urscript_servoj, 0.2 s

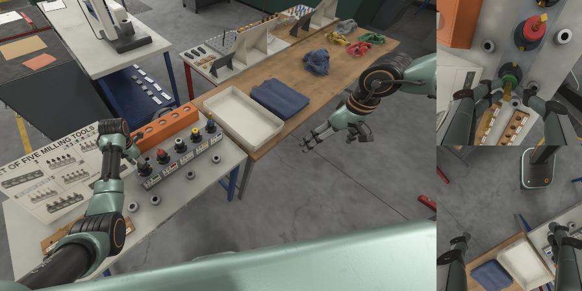R joints -17 116 122 -77 61 123, 395 -396 420, 0 0 -100, 0 100 0, 126, tips 0 -75 146, 12 74 147, -12 74 147. L joints 26 3 74 1 -97 50, 565 268 185, 4 3 -100, -62 -78 -5, 19, tips 0 19 145, 12 -18 146, -12 -17 146. Torso joints 924. Base. Camera 125 -13 875, 56 -9 -82, -16 -99 0
servoj([-0.3027, 2.0331, 2.1380, -1.3417, 1.0685, 2.1508]) # right
rq_move(0) # right
set_thumb([0.000, -0.075, 0.146]) # right
set_index([0.012, 0.074, 0.147]) # right
set_middle([-0.012, 0.074, 0.147]) # right
servoj([0.4496, 0.0563, 1.2852, 0.0233, -1.6883, 0.8780]) # left
rq_move(216) # left
set_thumb([0.000, 0.019, 0.145]) # left
set_index([0.012, -0.018, 0.146]) # left
set_middle([-0.012, -0.017, 0.146]) # left
set_torso([0.924])
set_base([0.000, 0.000, 0.0000])

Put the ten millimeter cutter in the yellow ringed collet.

servoj([-0.3022, 2.0321, 2.1384, -1.3425, 1.0694, 2.1511]) # right
servoj([0.4495, 0.0575, 1.3148, 0.0245, -1.7174, 0.8784]) # left
set_index([0.012, -0.019, 0.147]) # left
set_middle([-0.012, -0.017, 0.147]) # left
set_base([0.000, 0.000, 0.0001])
